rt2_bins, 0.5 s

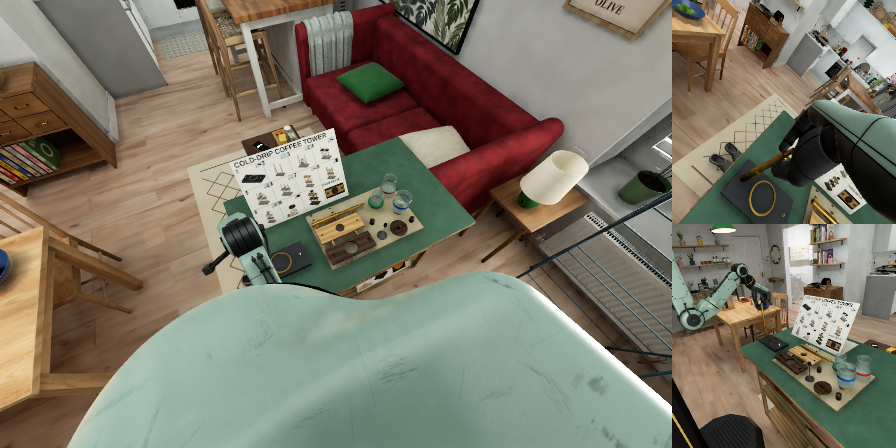R 522 -14 245, 0 0 -100, 100 0 0, 8, tips 19 36 149, 21 75 150, 8 53 90, -13 48 80. Camera 84 -41 953, 40 -30 -86, -60 -80 0

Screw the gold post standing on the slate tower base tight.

0 128 128 128 128 128 128 255 129 133 127 129 122 127 128 128 127 128 128 127
